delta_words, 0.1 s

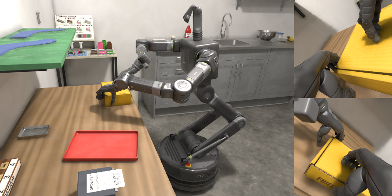R -126 509 1267, -13 99 -8, -95 -15 -29, 64, tips 15 7 125, 21 85 125, 4 88 125, -13 86 122, -28 88 110. L -227 550 1156, -21 97 15, 80 26 -54, 62, tips 15 -8 125, 21 -85 126, 4 -85 125, -12 -86 122, -27 -88 109. Base. Camera 595, 1 42 91, 100 -2 0

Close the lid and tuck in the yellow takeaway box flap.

R right 1 down 9 away 1 tipaway 0 close 2t500501500i500500500m500496500r500500500l500500500 L right 0 close 1t500500500i501501500m500500501r500500500l500500500 B500500500
